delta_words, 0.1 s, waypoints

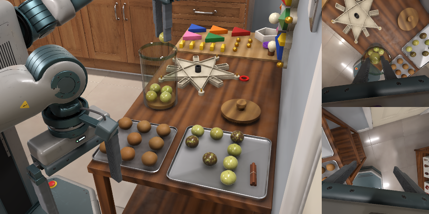R -159 470 402, 0 100 0, -67 0 -74, 128. L -11 388 976, 0 100 0, 55 0 -84, 36. Base. Camera 636, -3 56 83, 100 5 0

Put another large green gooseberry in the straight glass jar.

R right 0 tipaway 0 L left 20 down 10 near 10 ccw 1 close 1 B500500500
